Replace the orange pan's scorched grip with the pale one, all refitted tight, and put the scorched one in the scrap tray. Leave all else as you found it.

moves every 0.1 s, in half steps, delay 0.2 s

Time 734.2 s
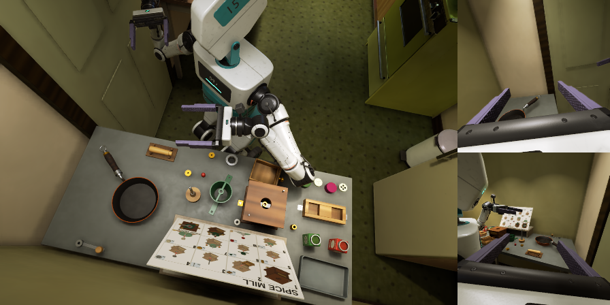C568 R429691442511507401401510489128e422761505 L468680345401510505506506600128e584723316

hold
L504496501
L513492506
L528484512
L543476517
L558468523
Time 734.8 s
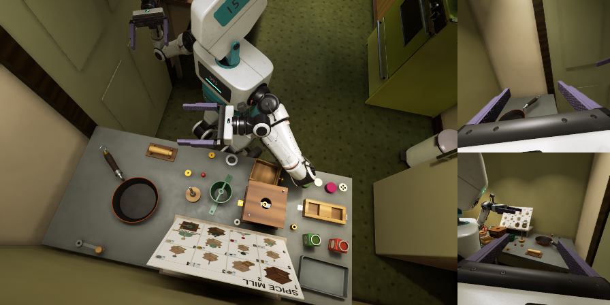C568 R429691442511507401401510489128e422761505 L470678346401510505506506600128e585723317

L569462527
L574458529
L574458529
L570460529
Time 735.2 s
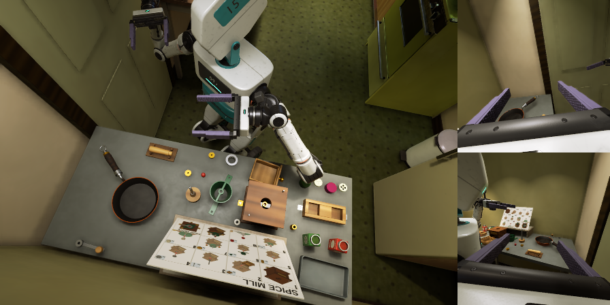C568 R429691442512507401401510489128e422761505 L483671351401510505506506600128e592720319

L563464524
L548474519
L530484511
L515490506
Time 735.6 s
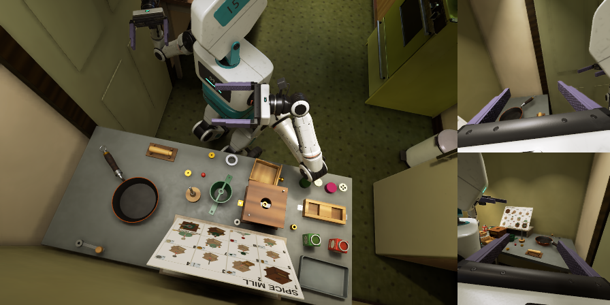C568 R429691442512507401401510489128e422761505 L497663356401510505506506600128e594717320

hold
hold
hold
R500496500 L500496500e498498498
R500488500e500488500 L500488500e498488498
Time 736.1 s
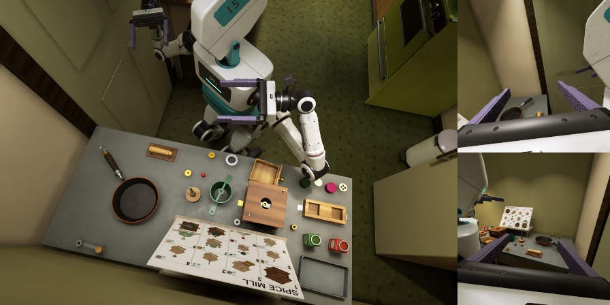C568 R429691442511507401401510489128e422761505 L501661358401510505506506600128e595715321

R500476500e500476500 L500476500e498476498
R500466500e500466500 L500464500e498464500
R500456500e496456503 L500454500e507454503
R500450500e493450507 L500450500e515448508
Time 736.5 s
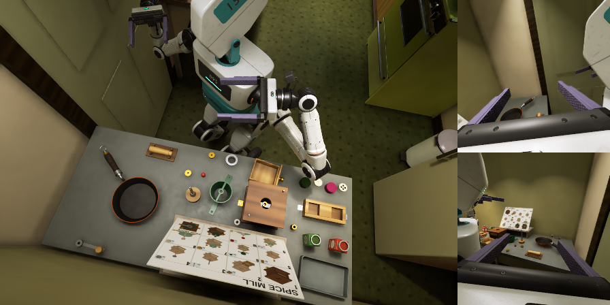C568 R429687442511507401401510489128e422758505 L501657358401510505506506600128e595712321

R500454500e497454505 L500456500e511454506
R500460500e500460500 L500460500e500460500
R500460500e500462500 L498460500e498460498
R500462500e502464498 L500462500e498462498
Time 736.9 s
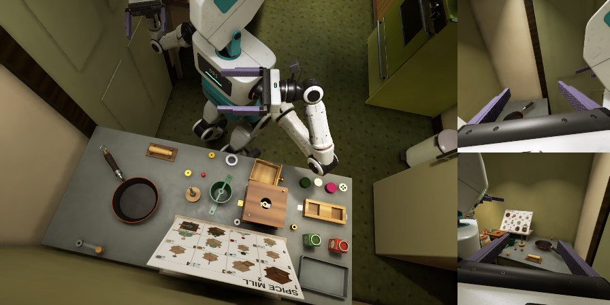C568 R429676442511507401401510489128e421748506 L501647358401510505506506600128e597702322

R500462500e502462498 L500462500e498464498
R500460500e500460500 L500460500e498460500
R500462500e502462500 L500462500e498462498
R500460500e500460500 L500460500e500460500
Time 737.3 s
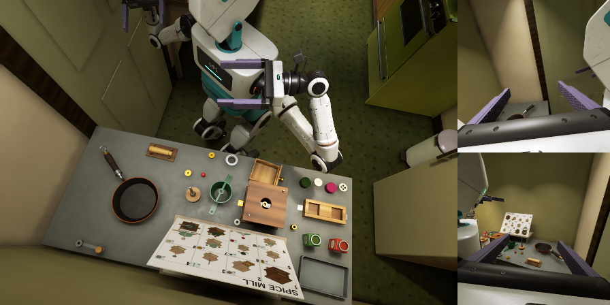C568 R429668442511507401401510489128e421739506 L501638358401510505506506600128e597693322

R500462500e502462498 L500462500e498462498
R500458500e500458500 L500458500e500458500
R500458500e500460500 L500458500e500458500
R500460500e500460500 L500460500e500460500
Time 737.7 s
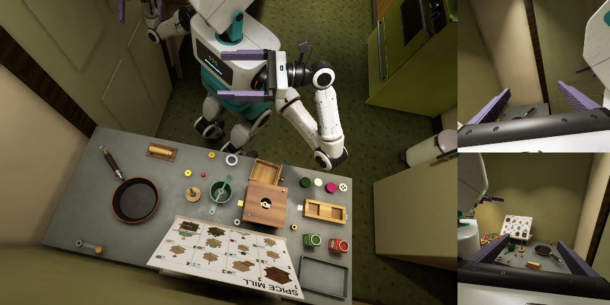C568 R429660442511507401401510489128e421730506 L501630358401510505506506600128e597684322

R500462500e500462498 L500460500e498462500
R500466500e503466495 L500464500e493466497
R500474500e509474491 L500474500e482478491
R500486500 L500488500e485488492
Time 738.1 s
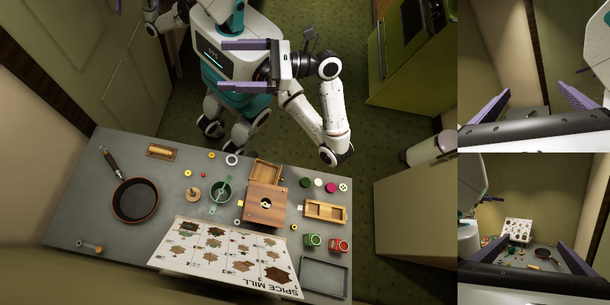C568 R429651442511507401401510489128e421721506 L501621358401510505506506600128e597675322

hold
hold
hold
hold
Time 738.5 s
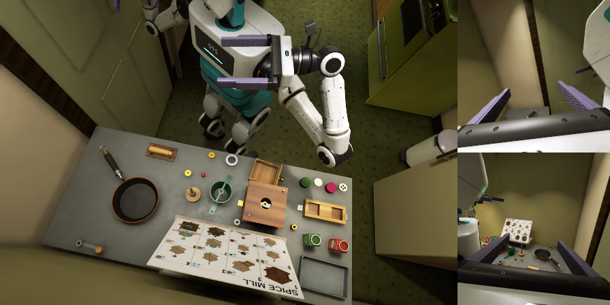C568 R429647442511507401401510489128e422718505 L501618358401510505506506600128e594672320

R500502498500500498460 L498500502498502500460
R496516488505498491460 L494502515494508501460
R494534473509496482460 L487506534488518500460
R492560453515492469500 L477514558477528498500
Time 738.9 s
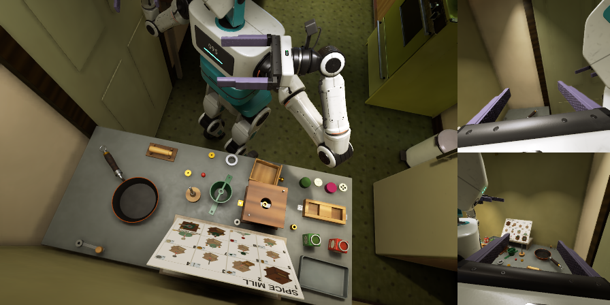C568 R429648442512507401401511489128e422718505 L501618359401510506507507600128e595672321

R492582438521490456460 L469522574469536497460
R495590432524492449460 L470524566471532495462
R499592431524494447462 L473522547477524494500
R505592432524496447500e529516503 L468526540481522493500e428480457
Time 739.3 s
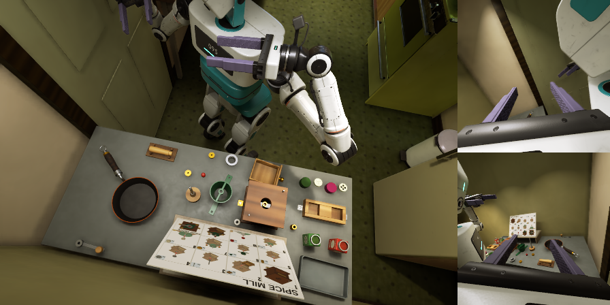C568 R427662431521515404409539486077e429724504 L495622372405515525529524593084e596669321

R507592432524496447500e537520506 L456536540478520487500e378480437
R511590429524498449500e537516504 L435556537470516478500e364460447
R519588432524498449500e530512499 L427568534467512473500
R521586432524498449500e519512493 L420580519467504469500
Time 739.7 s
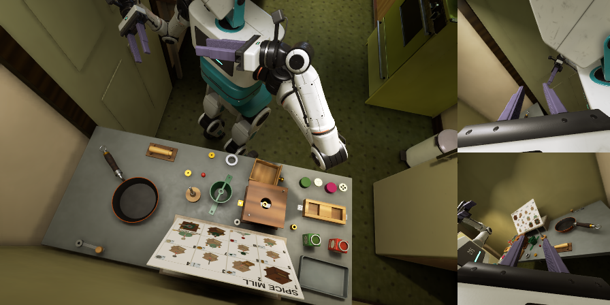C568 R428683415533521408432573492050e437730505 L487629380411529536545536582050e584662315

R519584428526500449500e512512486 L415584502467496469500
R518582424527500451500e504512475 L417586487465490469500
R516576426525500453500 L421588474465486469500
R511560442518500463500 L427588461465482469500
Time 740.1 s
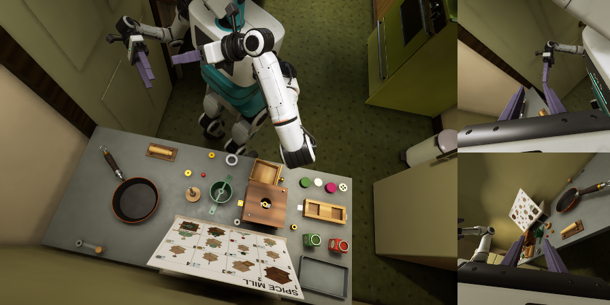C568 R433701400544523413465593507050e442732503 L469647384422557527556544570050e556650311

R508540460512502476500 L431588448465478469500
R503518479508502489500 L437586437467478471500
R499504494 L444586430469478471500
L453588421473480468500
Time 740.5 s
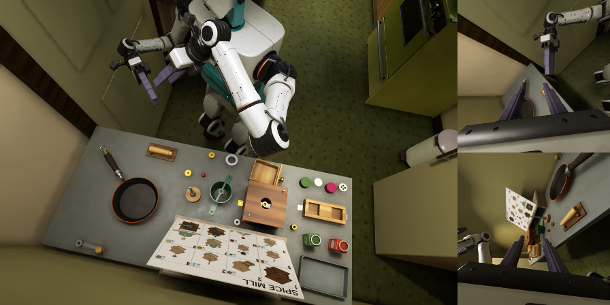C568 R436713388550522416488598519050e442735497 L453666375437578499559549565050e535641316

L460588415478484467500
L471590411488490465500
L482592412499494466500
L489594417511498468500
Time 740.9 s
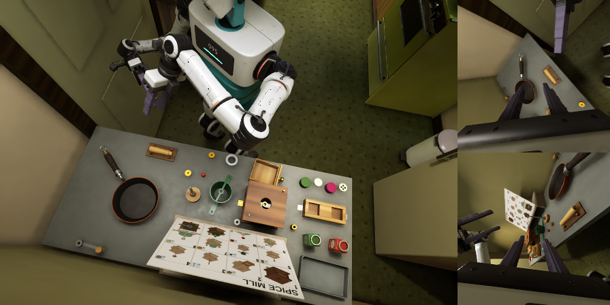C568 R436713388550523416489597520050e442735496 L443685358460588476563546563050e522642321

L493594422524502472500
L500590427535506480500
L503584431541506491500
L503576429545504501500
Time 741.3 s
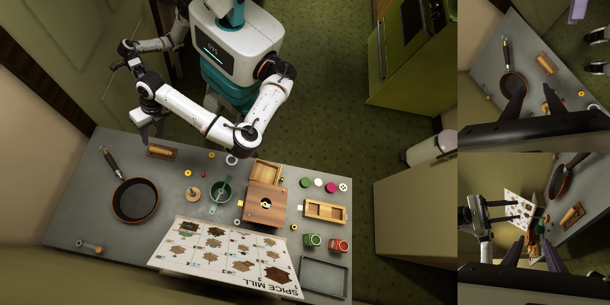C568 R435713388550523416489597520050e442735496 L440706340482598487571522566050e519652319

L502568427544502511500
L505560418540498520500
L508550414532494525500
L509536430522494521500
